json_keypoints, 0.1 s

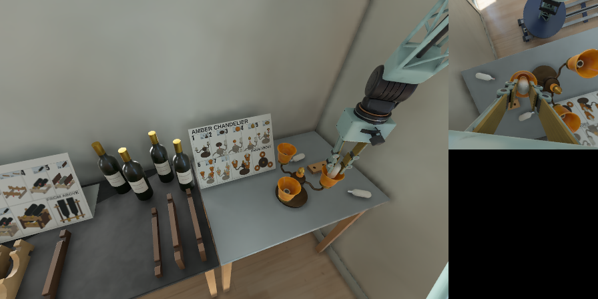R 642 -54 228, 1 0 -100, -17 99 0, 31. Base. Camera 59 233 780, 69 20 -69, 28 -96 0
{"arm": {"points": [641.6, -53.9, 347.8, 646.5, -78.5, 227.7, 638.0, -28.6, 227.8]}, "base": [0.0, 0.0, 0.000]}

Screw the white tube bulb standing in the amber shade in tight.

{"arm": {"points": [641.9, -55.0, 347.7, 647.6, -84.6, 227.7, 637.5, -24.6, 227.8]}, "base": [0.0, 0.2, 0.000]}
